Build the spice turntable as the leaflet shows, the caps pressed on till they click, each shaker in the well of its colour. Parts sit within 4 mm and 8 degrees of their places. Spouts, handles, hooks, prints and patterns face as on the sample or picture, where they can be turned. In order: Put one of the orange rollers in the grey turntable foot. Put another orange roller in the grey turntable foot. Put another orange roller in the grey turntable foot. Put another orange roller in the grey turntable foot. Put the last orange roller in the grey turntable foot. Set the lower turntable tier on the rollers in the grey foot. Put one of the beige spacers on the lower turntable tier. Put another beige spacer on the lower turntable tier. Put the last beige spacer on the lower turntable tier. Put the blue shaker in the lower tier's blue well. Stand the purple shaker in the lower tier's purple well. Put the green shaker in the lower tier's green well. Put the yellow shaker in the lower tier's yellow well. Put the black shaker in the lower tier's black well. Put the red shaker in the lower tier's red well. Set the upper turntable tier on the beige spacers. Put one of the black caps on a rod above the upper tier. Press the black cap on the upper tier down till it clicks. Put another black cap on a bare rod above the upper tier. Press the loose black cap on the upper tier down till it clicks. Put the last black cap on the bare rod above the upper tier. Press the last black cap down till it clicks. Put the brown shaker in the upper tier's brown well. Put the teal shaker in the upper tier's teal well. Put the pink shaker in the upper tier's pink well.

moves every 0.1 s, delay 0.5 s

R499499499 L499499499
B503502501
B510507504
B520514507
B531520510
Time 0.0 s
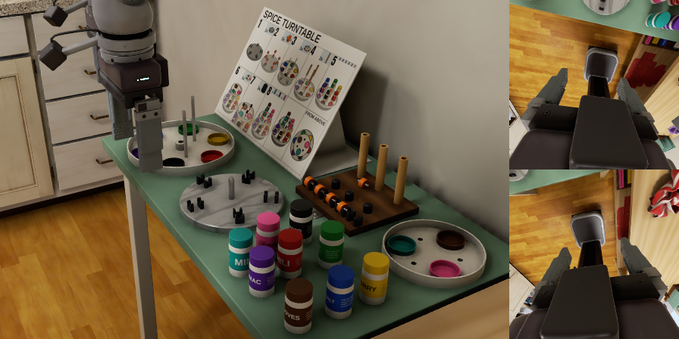C529 R462598446500600500550500413094e438479422 L442603510499600500549500413094e409486496

B539526513
B546531516
L501501503 B550534517
B553536518
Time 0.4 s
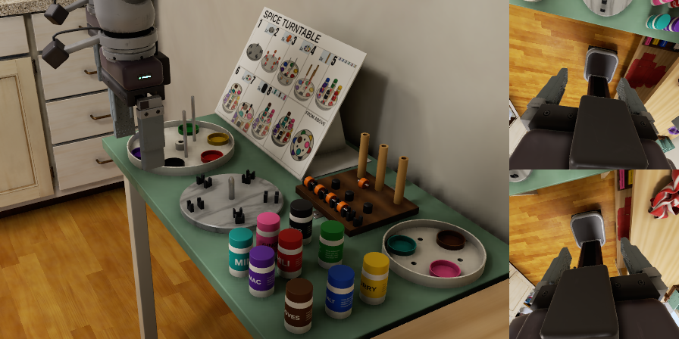C529 R463597448500600501551500414094e439479424 L443602512499600500550500413094e409486498

B553537519
R498499499 B552536518
B548533517
B542529515
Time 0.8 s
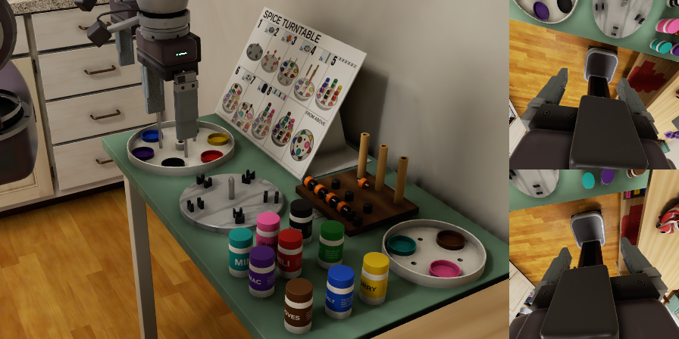C529 R472598472500600500554500416094e448479444 L449603535499600500554500416094e415486517

B536524512
B527518509
B517511506
hold
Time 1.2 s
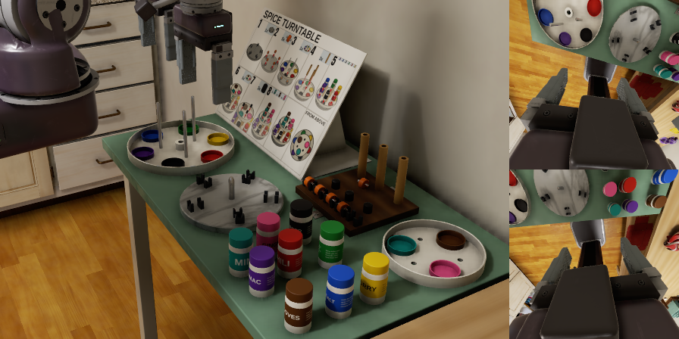C529 R482598502500600500559500419094e459479473 L455603564499600499558500419094e422486544

hold
hold
hold
hold
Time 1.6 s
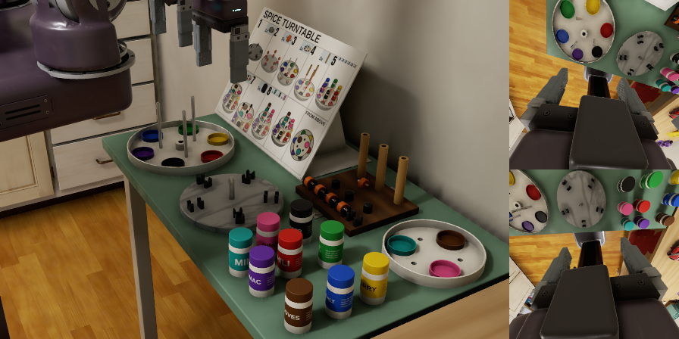C529 R486598522500600500561500421094e466479493 L458603583499600499561500421094e426486562

hold
hold
hold
hold
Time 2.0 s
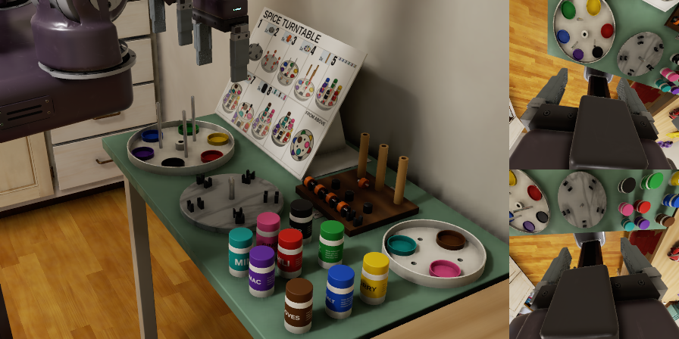C529 R486598521500600500561500421094e466479495 L458603582499600500561500421094e427486564

hold
hold
R500504500e500505500 L500504500e500505500
R500511500e500512500 L500511500e500512500
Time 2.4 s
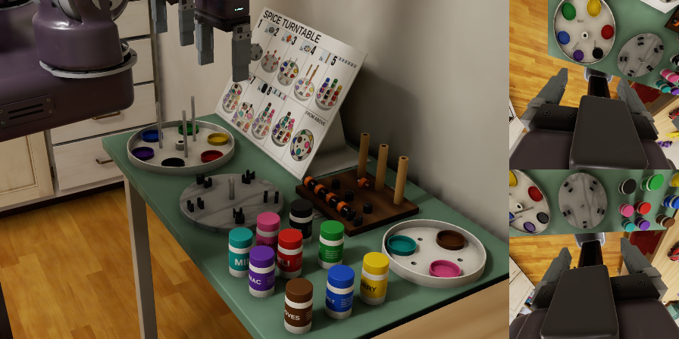C529 R487598522500600500561500421094e467479495 L458603583499600499561500421094e427486564

R499518499e500519500 L499518499e500519500
R499523499e501523502 L499523499e502523501
R499526499e503525504 L499526499e503525502
R499525499e502524503 L499524500e502524501
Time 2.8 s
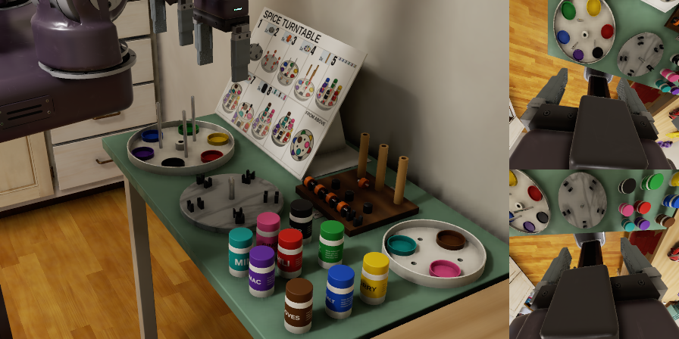C529 R487598522500600500561500421094e467479495 L458603582499600500561500421094e427486564

R499522500e500522501 L499521500e500522500
R499520500e499521499 L499520499e500521500
R499519499e499521499 L499520499e500521500
R499519499e500520499 L499519499e499521500
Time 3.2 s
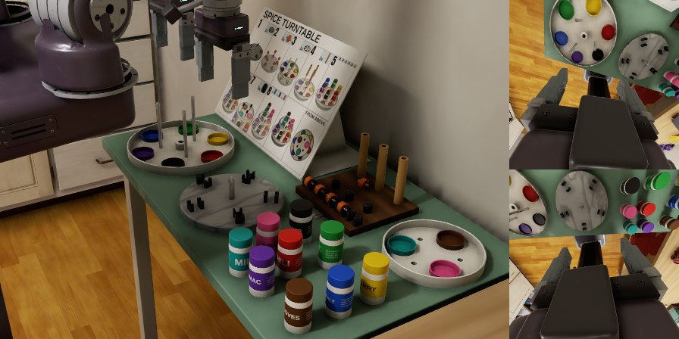C529 R487607522500600500561500421094e467487496 L458612582499600500561500421094e427493565

R499516499e498518498 L499516499e497519499
R499509499e497513496 L500509500e497513498
hold
L499499499
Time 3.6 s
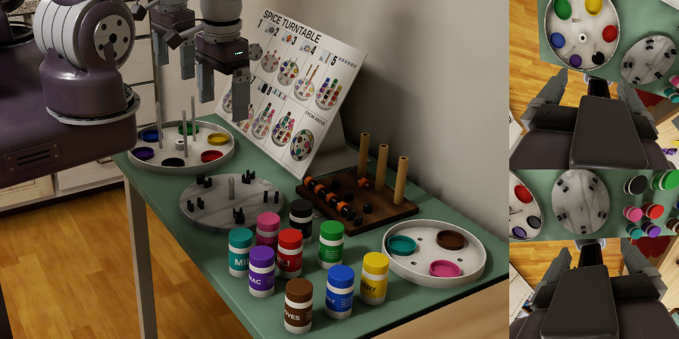C529 R487617522500600500561500421094e467497497 L458622583499600500561500421094e428503565

hold
R500500500
R500500500
R504502501500503499460
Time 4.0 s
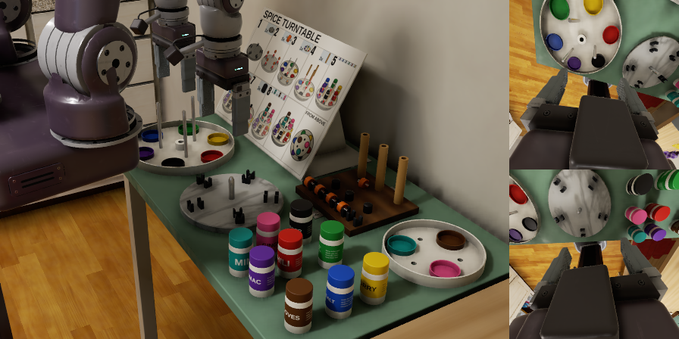C529 R487623522500600500561500421094e466504495 L458628583499600500561500421094e427511564

R512506504501509499460
R521510508502514498460
R527513510503517497473
R529514511503518497500
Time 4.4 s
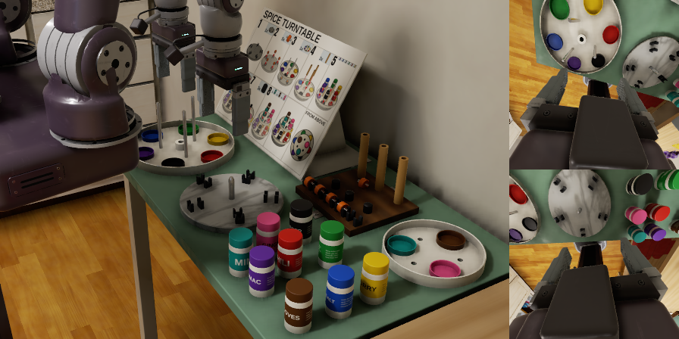C529 R487623522500600500561500421094e466504495 L458628583499600500561500421094e427511564

R529513510503519497500
R529513510504519497500
R529513511504519497500
R529513511504519497500
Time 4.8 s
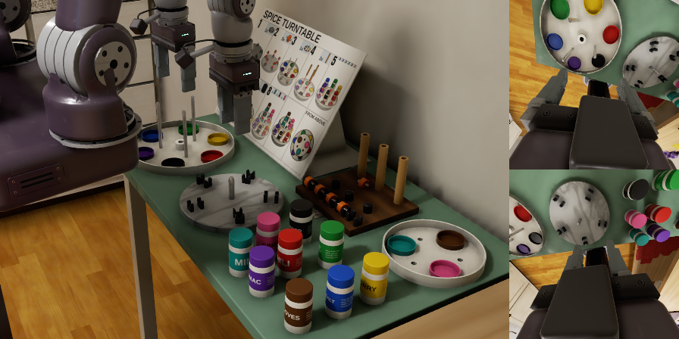C529 R493626525502600502549500413032e470507498 L458628582499600500561500421094e427511564

R530514511504520497500
R529514511505519498500
R529513511505519498500
R529513510505519498500
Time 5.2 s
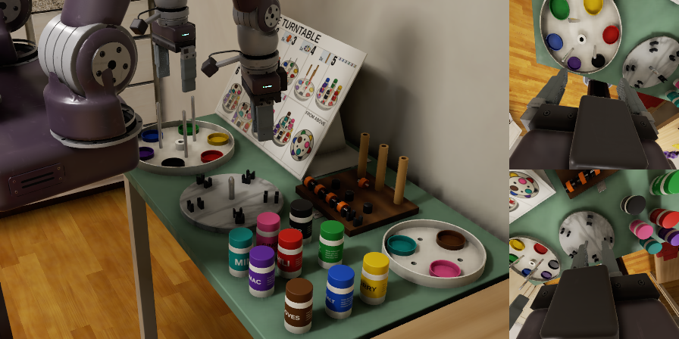C529 R506632530506600505523504403028e478513502 L458628582499600500561500421094e427511564

R530513510505519498500
R530513511505519498500
R530513512506519498500
R529513511506519498500
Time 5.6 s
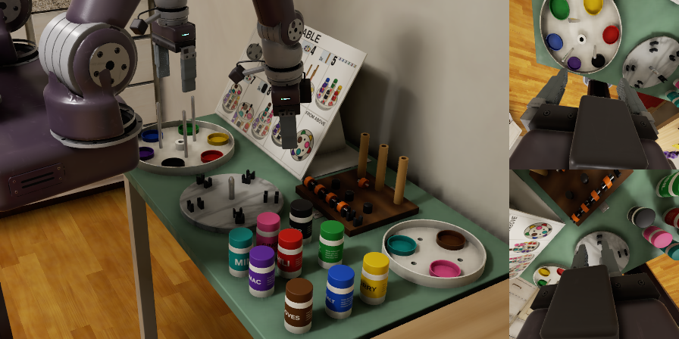C529 R519638535511599509494509401028e486521505 L458628583499600500561500421094e427511564

R529513511506519498500
R529513511506518499500
R529513511507518499500
R528514510507518499500
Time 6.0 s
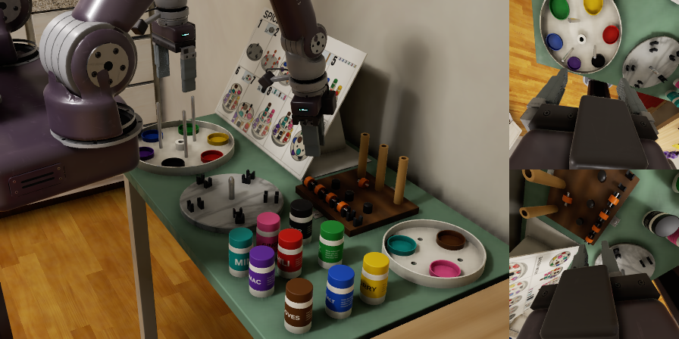C529 R532645540515598512467516407028e493529508 L458628582499600500561500421094e427511564

R526515510507518499500
R521515508506515499500
R513512505504511499500
R506507502502506499500
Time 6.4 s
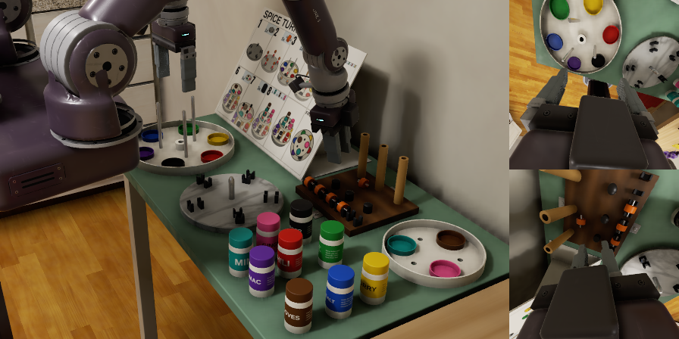C529 R545651545520597515443524421028e500539509 L458628582499600500561500421094e427511564

R501504501
hold
R499500500501500500500
hold
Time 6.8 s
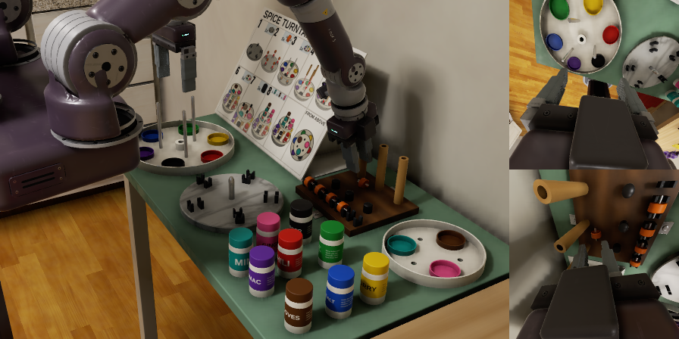C529 R555658548524595518426530439028e505550510 L458628582499600500561500421094e427511564

R499499499
hold
R499503500
R499509501
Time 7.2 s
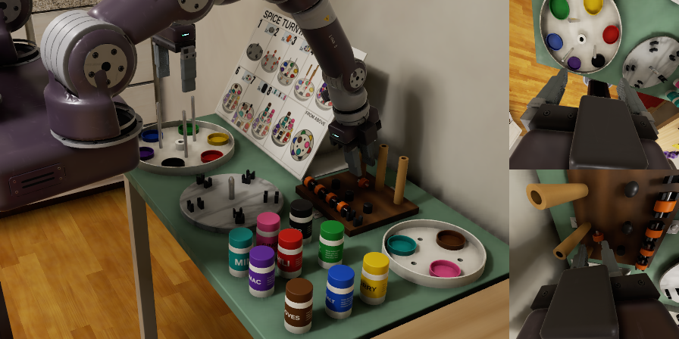C529 R556659549525595518424531442028e505553511 L458628582499600500561500421094e427511564

R499513501
R499513500
R499512499
R499511499
R499508499
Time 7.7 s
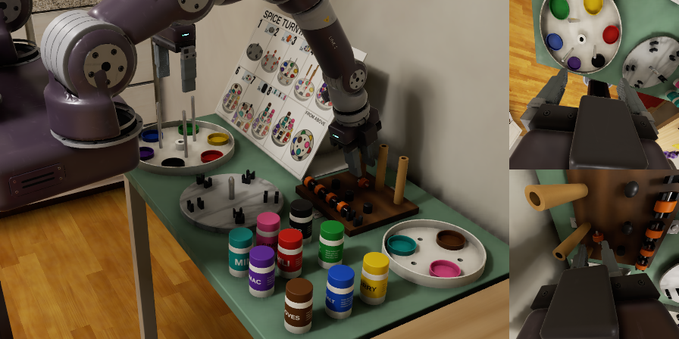C529 R556660549525595519424531443028e505553511 L458628582499600500561500421094e427511564

R499503500
hold
hold
R499499499500500500489
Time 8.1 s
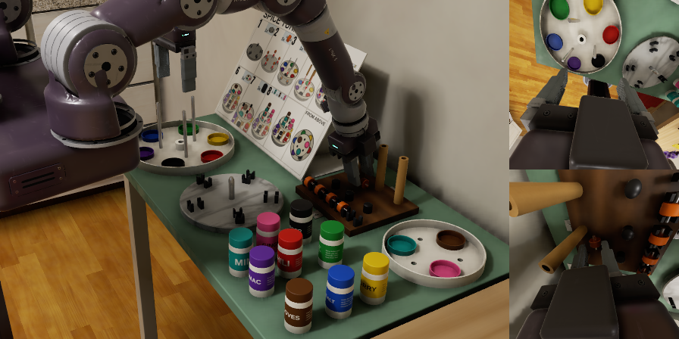C529 R556666549525595519424531443028e506558512 L458628582499600500561500421094e427511564

hold
hold
hold
hold
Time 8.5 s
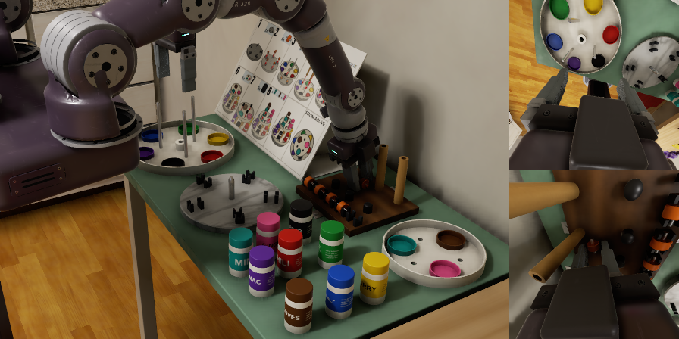C529 R556668549525595519424531443028e507560512 L458628582499600500561500421094e427511564

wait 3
R499498500
hold
hold
R499499499
hold
R499498499
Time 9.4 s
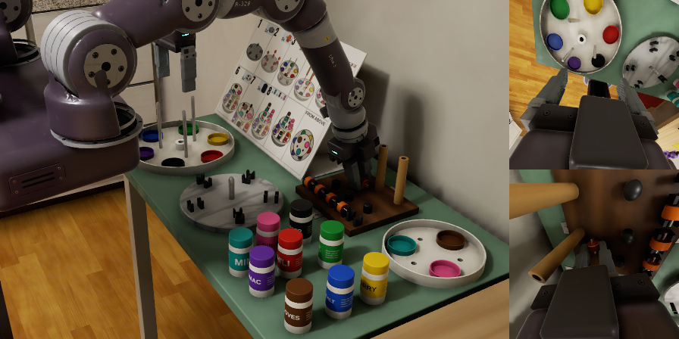C529 R556668549525595519424531443021e507560512 L458628582499600500561500421094e427511564

R499491500
R498484500
R496482499499498500500
R492485497498496501500
R482488494496491502500
R471491491494486502500
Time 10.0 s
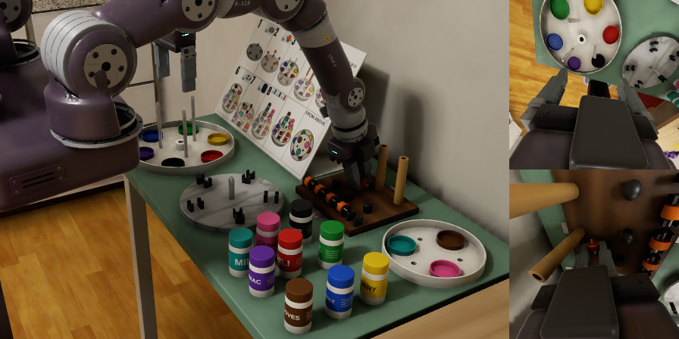C529 R556668549525595519424531443021e507560512 L458628582499600500561500421094e427511564

R464494489493484502500
R462497489492484503500
R461499489492483504500
R461499489493483504500
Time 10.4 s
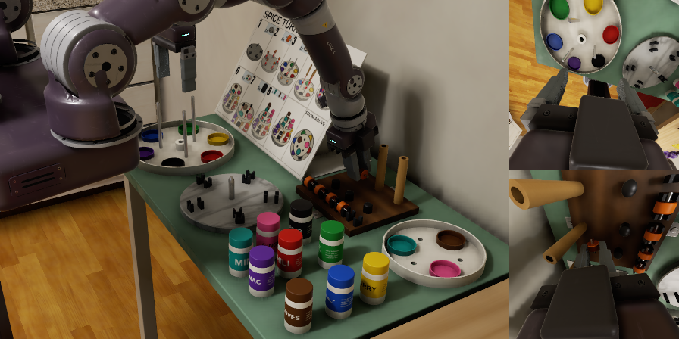C529 R555662549524595518426530440021e505554511 L458628582499600500561500421094e427511564

R461499488494483504500
R461499488494483504500
R461500488494483505500
R461501488494482505500
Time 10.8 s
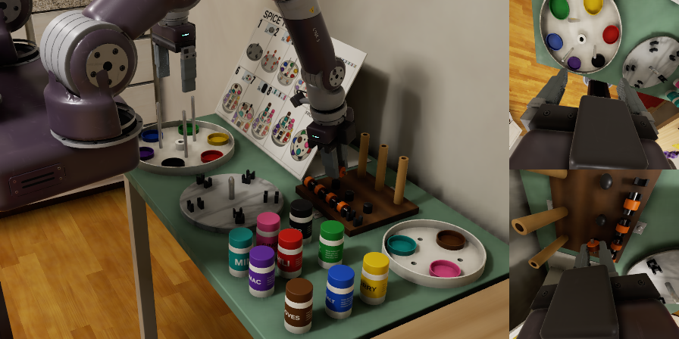C529 R541659545518597514440522423021e501546512 L458628582499600500561500421094e427511564

R465503489495484505500
R469505490496486505500
R478506493497490504500
R488506496498494502500
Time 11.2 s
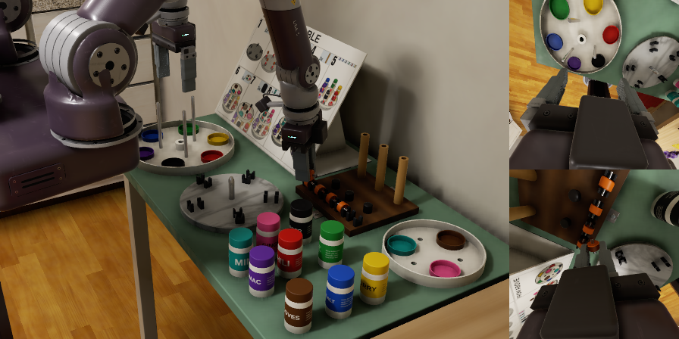C529 R525659540510599508461511409021e496540513 L458628582499600500561500421094e427511564

R495505498499497501500
R499503499
hold
hold
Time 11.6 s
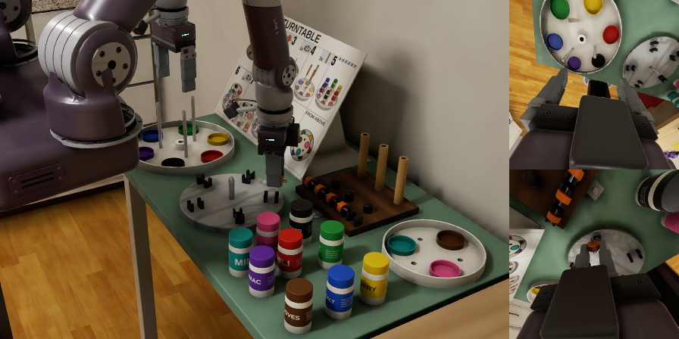C529 R510661535502600502484502401021e491539515 L458628582499600500561500421094e427511564

hold
R500501500
R500504500
R500507500
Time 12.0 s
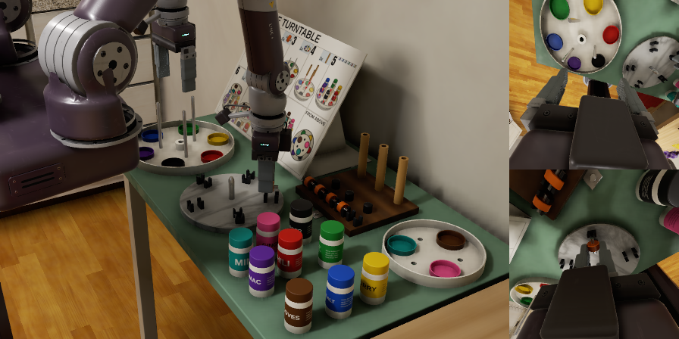C529 R507663534500600500490500401021e491540517 L458628583499600500561500421094e427511564

R500509499
R500509499
R499507500
R499504500
R499502499
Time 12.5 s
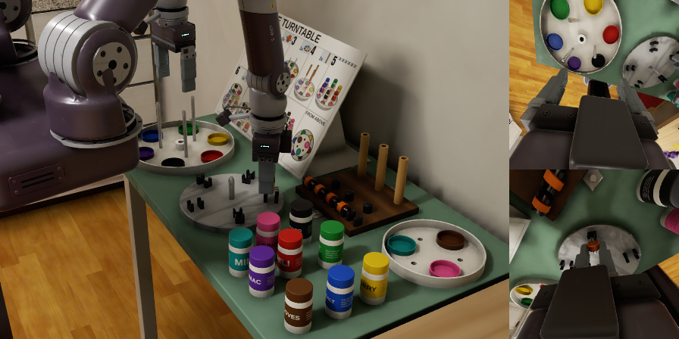C529 R507664534500600500489500401021e491541517 L458628582499600500561500421094e427511564

hold
hold
hold
R500499500
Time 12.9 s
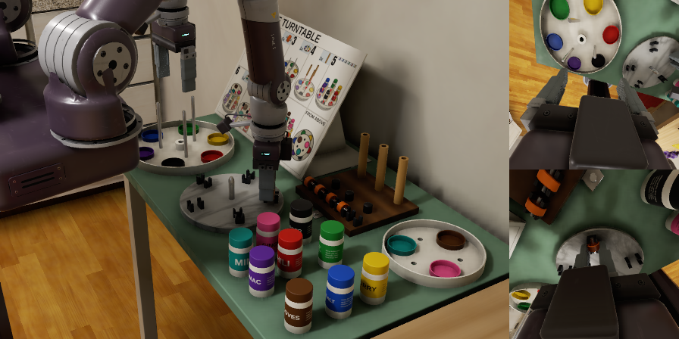C529 R507668534500600500489500401021e492545518 L458628582499600500561500421094e427511564

hold
hold
R499499499
R499499499500500500514
hold
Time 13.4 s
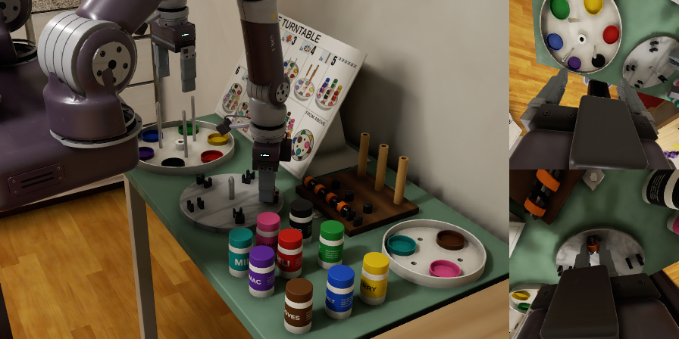C529 R507668534500600500489500401021e492545518 L458628583499600500561500421094e427511564

hold
hold
hold
R499494499
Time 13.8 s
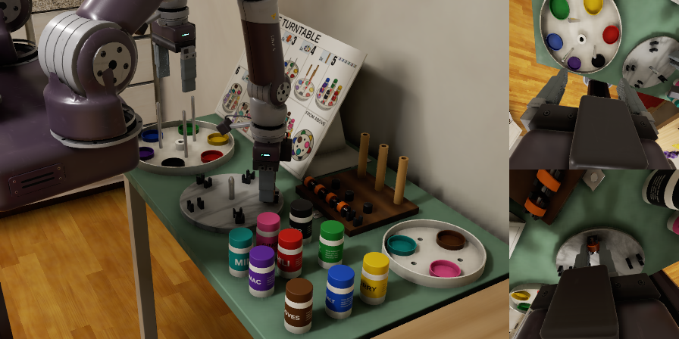C529 R507668534500600500489500401021e492545518 L458628582499600500561500421094e427511564

R499486499
R501483499501502500500
R504484498500505500500
R511486496500510500500
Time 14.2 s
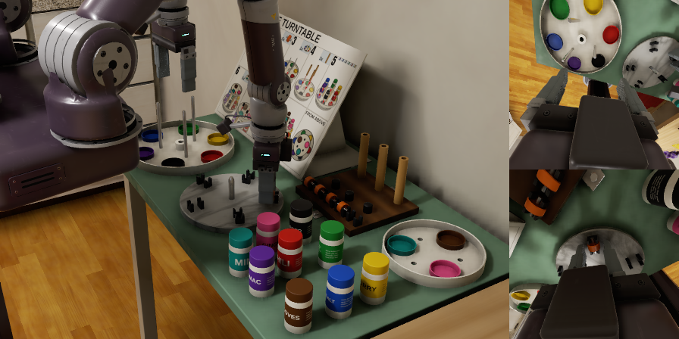C529 R507668534500600500489500401035e492545518 L458628582499600500561500421094e427511564

R519489494500515500500
R524492492500518500500
R526493491500519500500
R525494491500519500500
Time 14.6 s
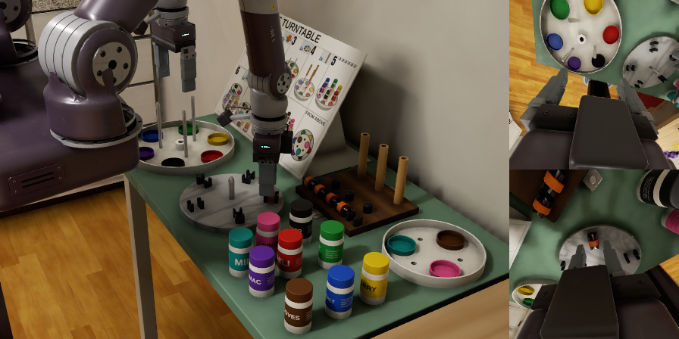C529 R508663534500600501487501401035e492541517 L458628582499600500561500421094e427511564

R525495492500519500500
R525496492500518499500
R526497491500518499500
R526497491500519500500
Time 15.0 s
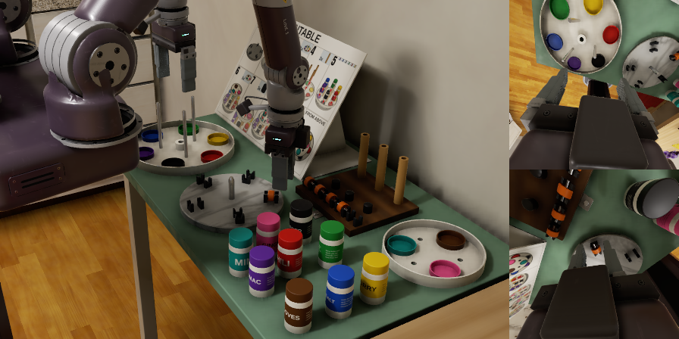C529 R516659532500600500465500406035e495538512 L458628583499600500561500421094e427511564

R525497491500519500500
R526498492500518499500
R524501492500517500500
R519503494500514500500
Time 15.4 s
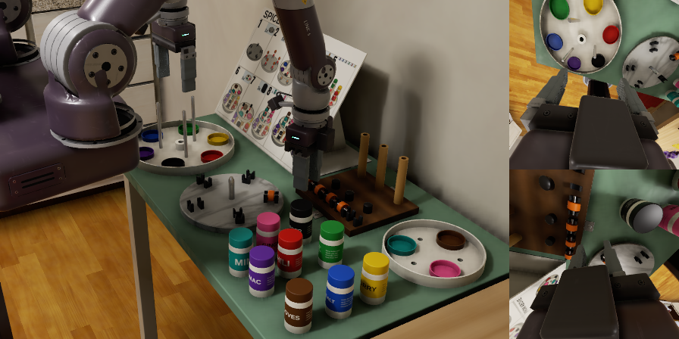C529 R528657528500600501440501420035e500539508 L458628582499600500561500421094e427511564

R511505496500510499500
R504504498500506499500
R501502499
hold
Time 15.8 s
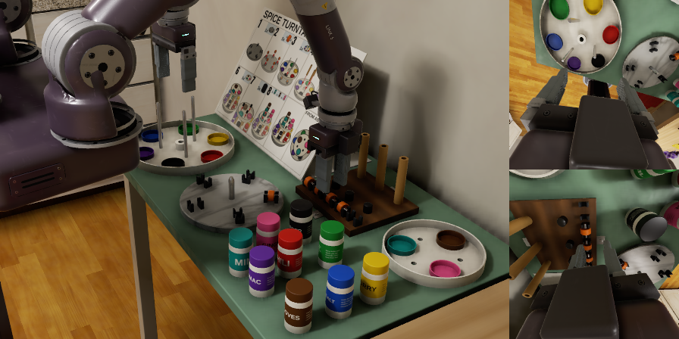C529 R539657525500600501420500439035e505542504 L458628582499600500561500421094e427511564

R499500500
hold
hold
R499507499500499500500
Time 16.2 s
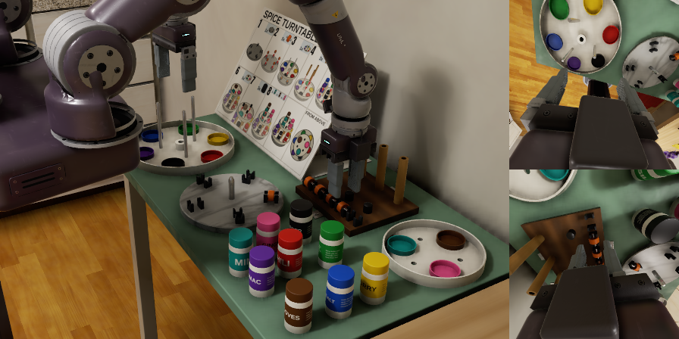C529 R544659523500600501413500451035e508545502 L458628582499600500561500421094e427511564

R499515499499499500500
R499517499
R499515500
R499513500
R499511500
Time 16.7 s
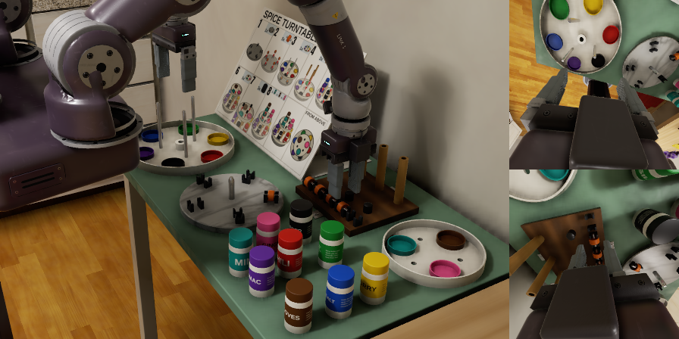C529 R544659523500600501413501450035e508546502 L458628582499600500561500421094e427511564

R498506499
R499501500
hold
R499499500500500499482
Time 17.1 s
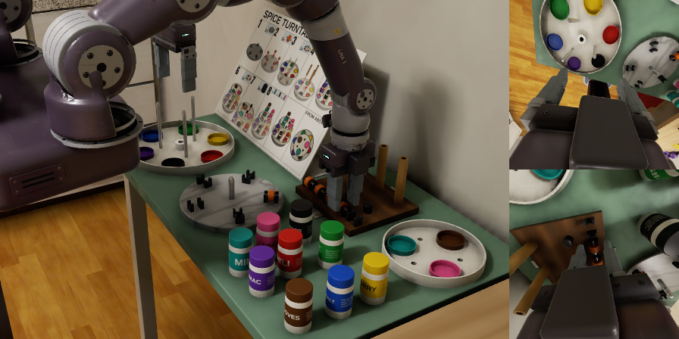C529 R544667523500600500414500450035e509552503 L458628582499600500561500421094e427511564

hold
hold
hold
hold
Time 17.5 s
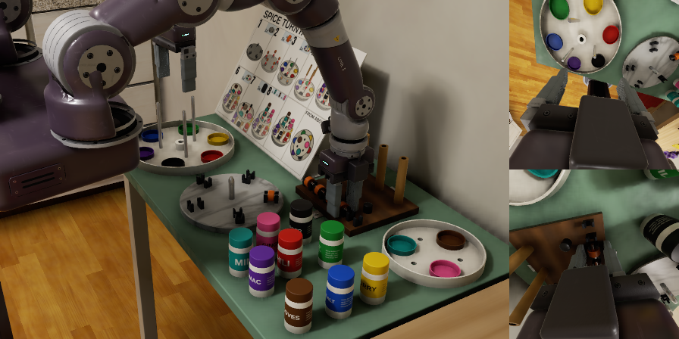C529 R544669523500600500413500450035e510555503 L458628582499600500561500421094e427511564

hold
R499491499
R499484499
R496482499
R492485499500501501500
R480489498500504501500
R468491496500506500500
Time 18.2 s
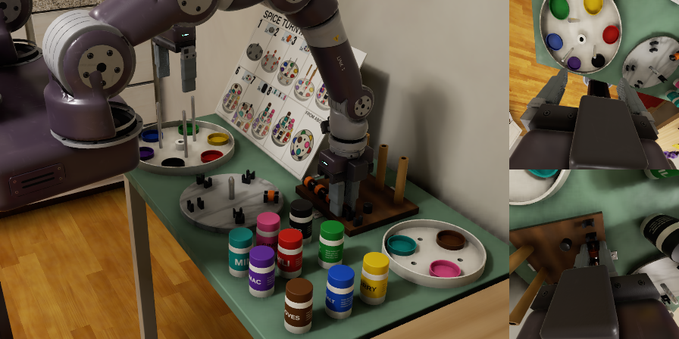C529 R544669523501600500413501450021e510554504 L458628582499600500561500421094e427511564

R458494495500507500500
R451496494500508500500
R447498493500509500500
R447499493500509501500
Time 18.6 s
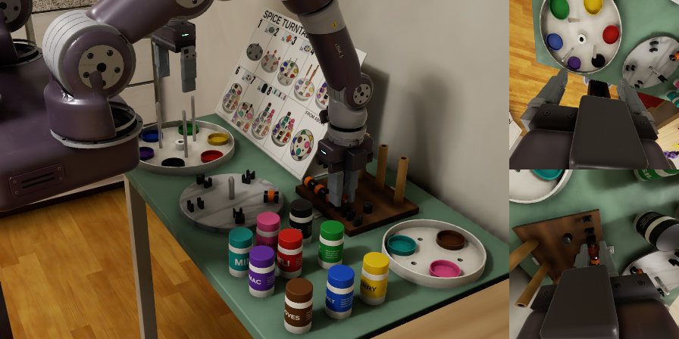C529 R543663523501600500413501450021e508548503 L458628582499600500561500421094e427511564

R448500493500509501500
R450501493500509501500
R457503494500507501500
R467504495500506500500
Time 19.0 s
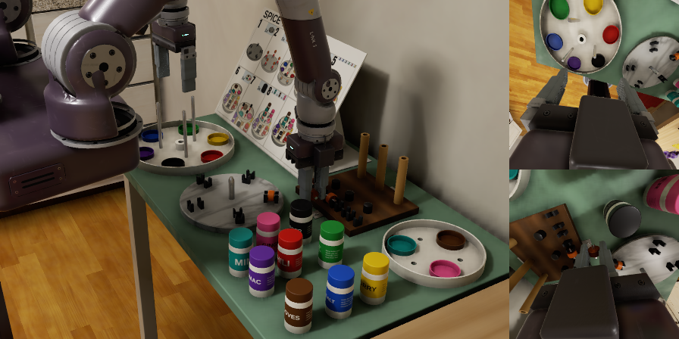C529 R526661521501600500409501460021e501540504 L458628582499600500561500421094e427511564

R479506497500504500500
R490506499500502500500
R496504500
R499502499
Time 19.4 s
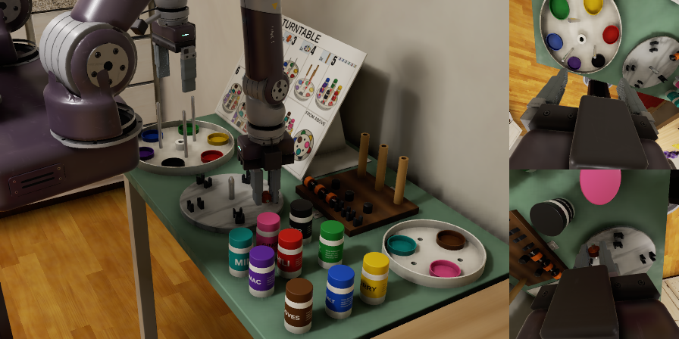C529 R504661518501600500404501472021e493535508 L458628582499600500561500421094e427511564

R500501499
hold
hold
R499499500
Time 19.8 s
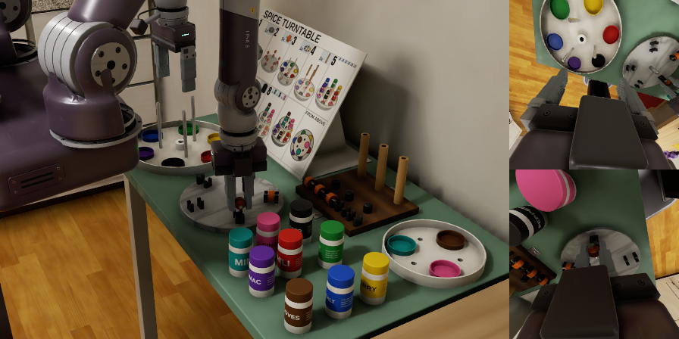C529 R494664517501600500402501478021e489537512 L458628583499600500561500421094e427511564

hold
R499501500500501500500
R499503500
R499506500
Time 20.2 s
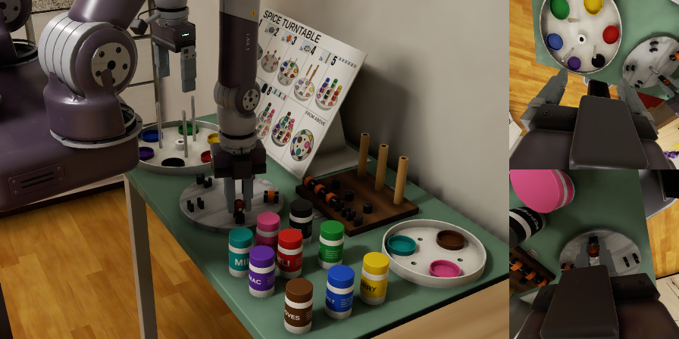C529 R494664517501600500402501478021e489538512 L458628582499600500561500421094e427511564

R499508500
R499508500
R499507499
R499505499
hold
R500500500
